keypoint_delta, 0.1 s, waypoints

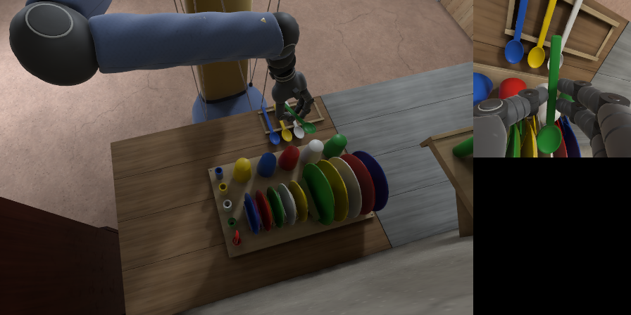R 208 766 490, 35 93 -11, 82 -24 52, 8, tips 0 -16 176, 15 15 178, -15 15 178. Base. Camera 927, 1 92 39, 100 -1 0

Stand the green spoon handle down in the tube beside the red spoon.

R440491468538481486521484482t500510496i500492497m500493498 B500500500
